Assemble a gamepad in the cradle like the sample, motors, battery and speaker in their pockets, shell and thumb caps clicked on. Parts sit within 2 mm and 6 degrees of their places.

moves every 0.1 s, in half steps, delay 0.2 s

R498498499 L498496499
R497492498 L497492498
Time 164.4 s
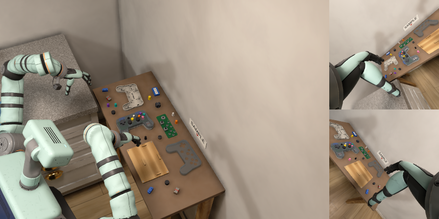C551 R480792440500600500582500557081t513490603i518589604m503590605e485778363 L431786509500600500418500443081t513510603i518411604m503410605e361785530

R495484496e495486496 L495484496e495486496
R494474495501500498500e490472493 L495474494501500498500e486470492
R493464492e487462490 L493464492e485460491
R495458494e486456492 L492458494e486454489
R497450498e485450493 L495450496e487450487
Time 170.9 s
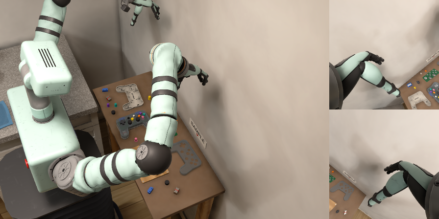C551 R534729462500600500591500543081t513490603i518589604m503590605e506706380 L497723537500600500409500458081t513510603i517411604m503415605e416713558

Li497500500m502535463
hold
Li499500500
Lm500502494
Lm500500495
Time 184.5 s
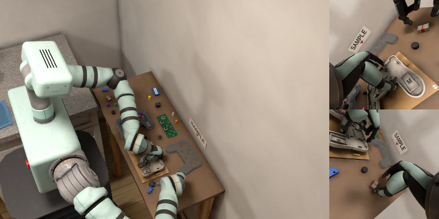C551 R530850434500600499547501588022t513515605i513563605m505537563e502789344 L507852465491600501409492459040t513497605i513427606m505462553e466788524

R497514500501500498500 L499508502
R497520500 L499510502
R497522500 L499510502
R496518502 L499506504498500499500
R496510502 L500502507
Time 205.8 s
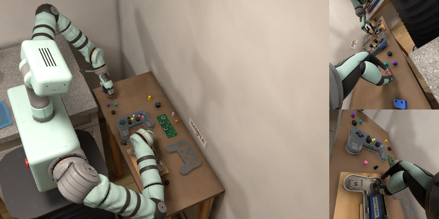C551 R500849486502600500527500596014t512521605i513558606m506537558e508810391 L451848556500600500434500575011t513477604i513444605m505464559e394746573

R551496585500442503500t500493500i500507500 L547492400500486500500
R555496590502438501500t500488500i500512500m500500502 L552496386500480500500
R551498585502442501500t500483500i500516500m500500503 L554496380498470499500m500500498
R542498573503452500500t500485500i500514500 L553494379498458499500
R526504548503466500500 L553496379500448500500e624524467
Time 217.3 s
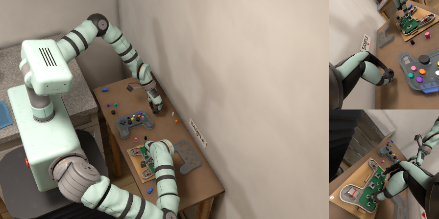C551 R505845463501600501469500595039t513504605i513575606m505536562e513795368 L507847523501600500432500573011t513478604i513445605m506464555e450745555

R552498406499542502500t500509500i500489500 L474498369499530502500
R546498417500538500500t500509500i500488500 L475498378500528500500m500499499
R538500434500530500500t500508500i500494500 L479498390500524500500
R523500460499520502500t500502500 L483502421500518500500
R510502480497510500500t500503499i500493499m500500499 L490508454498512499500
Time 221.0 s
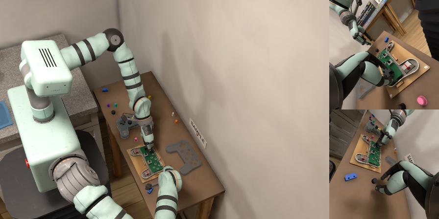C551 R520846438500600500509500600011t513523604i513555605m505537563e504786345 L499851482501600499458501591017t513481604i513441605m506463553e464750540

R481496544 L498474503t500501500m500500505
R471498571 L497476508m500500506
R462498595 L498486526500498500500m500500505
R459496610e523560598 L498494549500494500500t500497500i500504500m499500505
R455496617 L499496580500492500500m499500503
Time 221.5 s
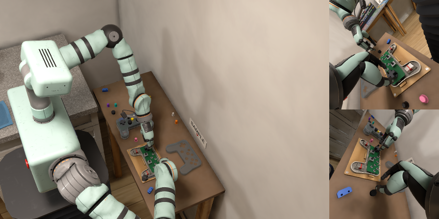C551 R514846452500600500509500600011t513523604i513555605m505537563e508794357 L499846485501600500457501590019t513483604i513438605m506463559e462745541

R455496617 L501496607500490500500t500493499i501507499m500500499
R455494617 L500496621500488500500t500499500i500502500m500500501
R455496614 L498498627500488500500t500499500m500500501
R457500605 L498498627502488501500i500498500
R465506592 L501498627502488501500i500499500
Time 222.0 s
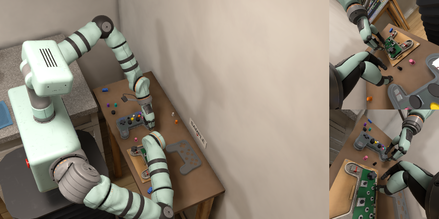C551 R503846484500600499509501600011t513523604i513555605m505537563e511805389 L500846513501600499449501586013t513479604i513443605m505464562e451743554

R474514563e489508547 L502498625502488501500e463516532
R485518536e483514535 L502498622502488501500e458530535
R493514515 L502500615502488501500e459542534
R499508502 L502504602502490501500e469544524
L500510573503492500500e483542515
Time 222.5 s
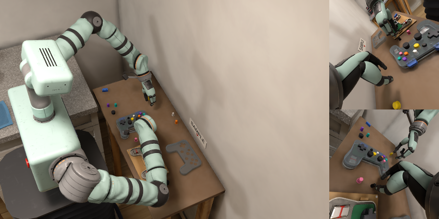C551 R497850500500600499509501600011t513523604i513555605m505537563e508808404 L500846545500600499440501580013t513479604i513442605m505463563e442747561

L500516540e496532505
L501512516501498498500e504518498
L500508503
hold
hold
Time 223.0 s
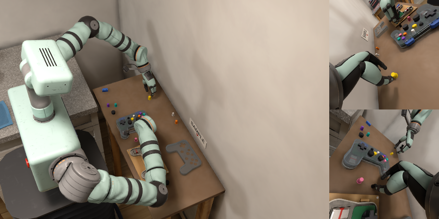C551 R497850500500600500509500600011t513523604i513555605m505537563e507809404 L501850560500600500436500577013t513479604i513442605m505463563e437755565

hold
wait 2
R499498494 L500496493
R500498493 L502494491
hold
L498496496
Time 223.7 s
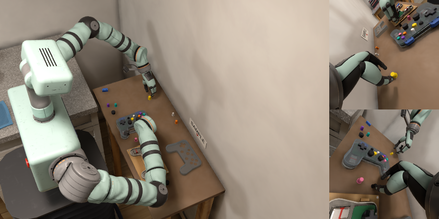C551 R497851500500600500509500600011t513523604i513555605m505537563e507809404 L501850559500600500436500577013t513479604i513442605m505463563e437756565

hold
hold
R498506499
R498520499t500501500i500499500
R500526497t500505500i500495500
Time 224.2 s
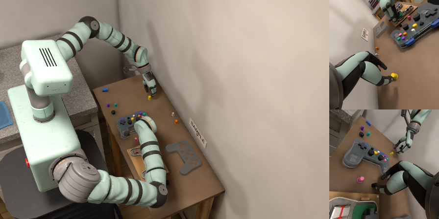C551 R497851500500600500509500600011t513523604i513555605m505537563e507809404 L501850559500600500436500577013t513479604i513442605m505463563e437756565

R498524496
R500514497t500504500i500495500
R500506497t500504500i501494500
Rt500504500
Rt500504500i501494500
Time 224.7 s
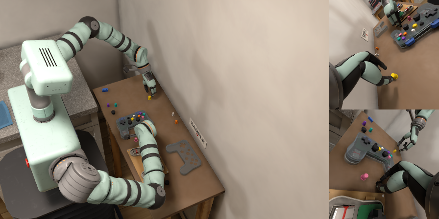C551 R497857500500600500509500600002t513528604i513549606m505536563e505811404 L501850559500600500436500577013t513479604i513442605m505463563e437756565

Rt500503499i500496498m500500499
Rt501506498i501493497m500500497
R500490497
R500476497t501509498i501492498m500500497
R504454485500506500500m500500497
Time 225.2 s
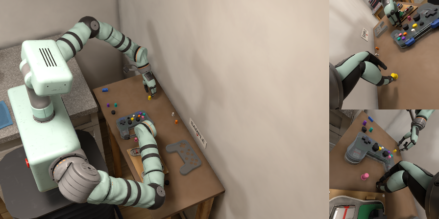C551 R497857500500600500509500600000t513529605i514547605m505537560e505811404 L501850559500600500436500577013t513479604i513442605m505463563e437756565

R508434470500516500500
R516442449500530500500
R525466428500544500500i501491497m500500497
R527484420500550500500
R525494421500548500500
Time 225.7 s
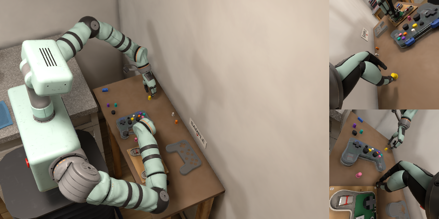C551 R501844490500600500530500595000t513530605i513547606m505537557e508810395 L501850559500600500436500577013t513479604i513442605m505463563e437756565

R520506437500538500500
R513516460500524500500
R506522479498512499500
R500522493
R500514497500502500500
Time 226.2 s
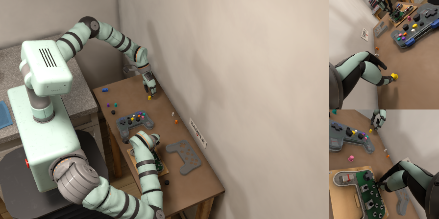C551 R506847476500600500557500582000t513530605i513547606m505537555e504814383 L501850559500600500436500577013t513479604i513442605m505463563e437756565

hold
R498498499
hold
hold
R498500499 L498504499
R498502499 L497512500
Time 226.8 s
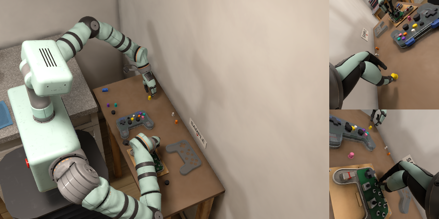C551 R506849476500600500558500582000t513530605i513547606m505537555e503815383 L501850559500600500436500577013t513479604i513442605m505463563e437756565

R498504499502500501500 L497518500
R498504499 L498522499
R500504497 L498520499
R500504497 L498512499
hold
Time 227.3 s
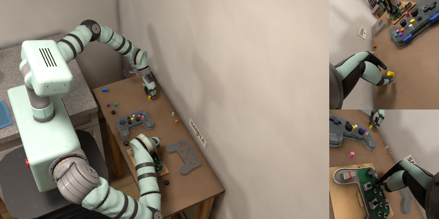C551 R506851476500600501558500582000t513530605i513547606m505537555e502815383 L501856559500600500436500577013t513479604i513442605m505463563e438761564

L500498497
R498498499
hold
Rt500507498i501492498m500501499 Li500501500
Rt500503499i501496499 L498498499t500496500i500505500
Rt500499500i500500499m500499500
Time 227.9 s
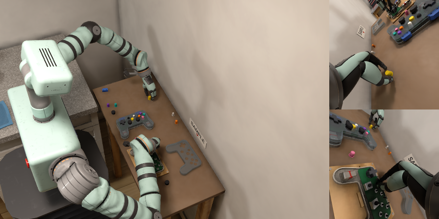C551 R506851476500600501558500582000t513530605i513547606m505537555e502815383 L501857559500600500436500577013t513479604i513442605m505463563e438761564

R498496496i500501500m500499501 Lt500496500i500505500
Rt500499500i499502500 L500498497t500496500i500506500
R498496499t500498500i499502500
Rt500496500i499504500 Lt499496500
Rt500495499i499506499m500500502 L498488499t500498500i501504499
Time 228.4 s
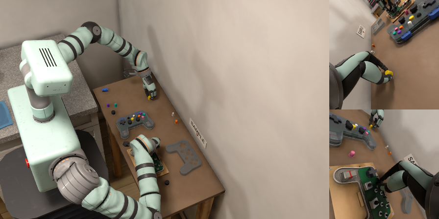C551 R506851476500600501558500582003t513528605i513549606m505537555e502815383 L501857559500600500436500577005t513474604i513449606m505463563e438762564

R500496497t500498499m500501503 L498474499t500494498i501507497m500500498
R500488497i500502500m500500504 L500454497t501493498i501508497m500500497
R497478498i500501500m500501503 L498434493t501491497i501509497
R499472492501498498500m500500502 L497442478i501508498m500500497
R505470484501494498500m500500502 L500466454499500502500
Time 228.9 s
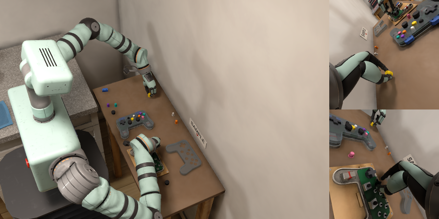C551 R505849476500600501558500582009t513524604i513555606m505537559e503815383 L501848559500600500436500577003t513473604i513451605m505463560e437754565

R515478458500484500500m500500502 L503484424t501492498m500500497
R527490425499472502500t500498501i500501500 L504494392
R536498397499460502500i500502500m500500501 L505496372
R541498380500454500500t500498500m500500501 L504496367m500500498
R540498382500456500500 L502496366
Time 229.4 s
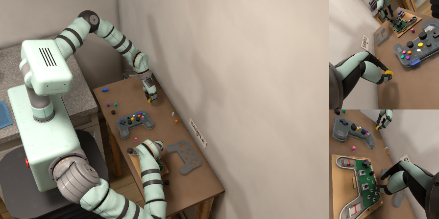C551 R511845461500600500540500592011t513523605i513556606m505537561e506804365 L502844537500600500436500577003t513473604i513451606m505463557e440746562

R535498398498460499500 L502496366
R526498430498472499500 L503496368m500500498
R515500461500486500500 L503498371
R505500484499494502500 L503498371
L502496370
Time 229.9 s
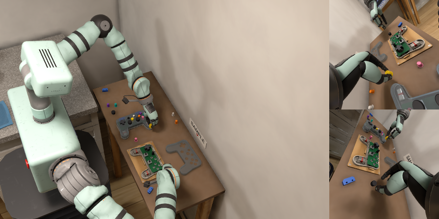C551 R519845438500600501510499599013t513522604i513557606m505537562e505785345 L503844500499600500436499577003t513473604i513451606m505463554e456743548

R498498499 L501496387
L500498409
L500504442
L500512474
L498518493
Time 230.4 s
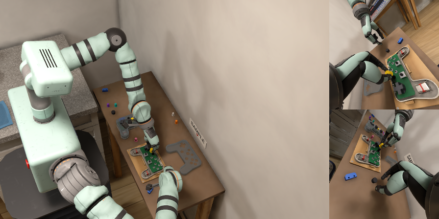C551 R520846437500600500509500600013t513522604i513557606m505537562e505785345 L504844473499600500436499577003t513473604i513451606m505463554e467743532

L497520500
L498514503
hold
L497498500
hold
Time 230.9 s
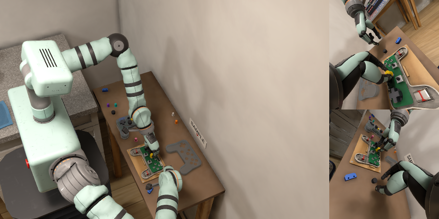C551 R520846437500600500509500600013t513522604i513557606m505537562e505785345 L504849471499600500436500577003t513473604i513451606m505463554e469748530

hold
hold
hold
R496498505 L496498505
L496498505
R496498502
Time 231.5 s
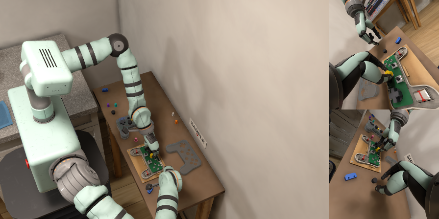C551 R520846437500600500509500600013t513522604i513557606m505537562e505785345 L504849471500600500436500577003t513473604i513451606m505463554e469748530

hold
hold
L498498499502500501500
L498502499500500503500
L498504499
L497506500499500502500
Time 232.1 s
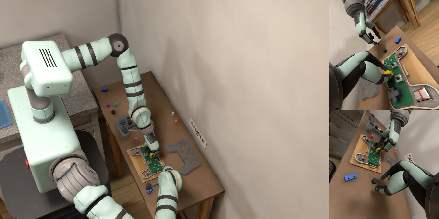C551 R520846438500600500509500600013t513522604i513557606m505537562e505785345 L504850471499600500436499577003t513473604i513451606m505463554e469748530

L497504500
L497504500
hold
hold
hold
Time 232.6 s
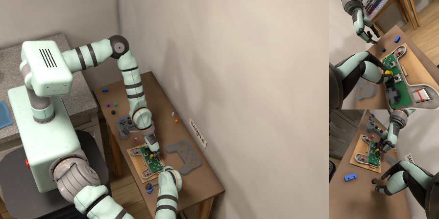C551 R520846438500600500509500600013t513522604i513557606m505537562e505785345 L504851471498600500436499577003t513473604i513451606m505463554e469750529

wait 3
L496496502t501496499i501504499
Lt500501500i500501500
L497496500i500499500
Lt500502500i500498500
L497496500t500502500i500498500
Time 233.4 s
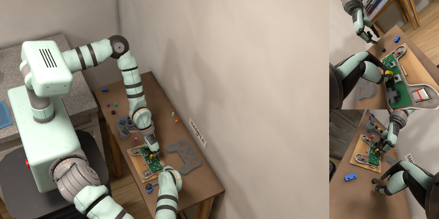C551 R520846438500600500509500600013t513522604i513557606m505537562e505785345 L504851471498600500436499577005t513474605i513450606m505463554e469749530

L499494502t500503500i499497500
L499484502t500503500i499495500m500501502
R496496502500498500500 L497474500t500501500m500502503
R494494508 L496470502m500500506
R488494519500498500500 L494472505
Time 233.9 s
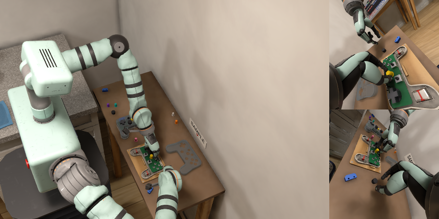C551 R520846438500600500509500600013t513522604i513557606m505537562e505785345 L504849471498600500436499577010t513477605i513446606m505464555e469747529

R473494542500494500500 L487482520500502500500i500500499m500500503
R459494570500492500500 L475492539500504500500t500501500i500500499m500500502
R446494593500490500500 L460496568500506500500m500500502
R438496606501486498500 L446498593500508500500
R435496611501486498500 L438498604500510500500
